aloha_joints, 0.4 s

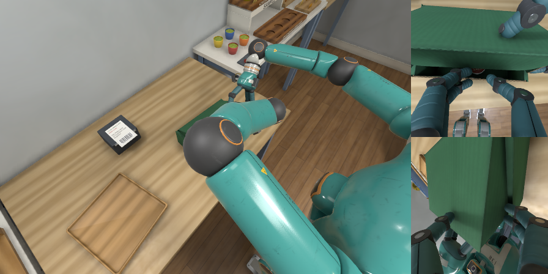R joints 88 48 -57 62 -56 88 -52, 553 -90 955, -29 66 -70, -22 -75 -62, 90, tips 0 -54 145, 12 52 147, -12 53 147. L joints 131 35 -108 107 -102 61 16, 502 -17 936, 47 0 -88, 2 -100 1, 25, tips 0 21 145, 12 -21 147, -12 -20 147. Torso joints 443. Base. Camera 240 357 1564, 42 -37 -83, -67 -74 -1
[2.290, 0.603, -1.878, 1.866, -1.775, 1.073, 0.274, 0.19, 0.000, 0.021, 0.145, 0.012, -0.021, 0.147, -0.012, -0.020, 0.147, 1.534, 0.834, -0.988, 1.081, -0.976, 1.529, -0.911, 0.71, 0.000, -0.054, 0.145, 0.012, 0.052, 0.147, -0.012, 0.053, 0.147, 0.443, 0.000, 0.000, 0.000]

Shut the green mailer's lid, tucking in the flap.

[2.277, 0.589, -1.885, 1.892, -1.813, 1.075, 0.324, 0.19, 0.000, 0.021, 0.145, 0.012, -0.020, 0.146, -0.012, -0.020, 0.146, 1.561, 0.934, -1.056, 1.421, -1.213, 1.354, -0.801, 0.75, 0.000, -0.051, 0.145, 0.012, 0.069, 0.144, -0.012, 0.051, 0.147, 0.442, 0.000, 0.000, 0.000]
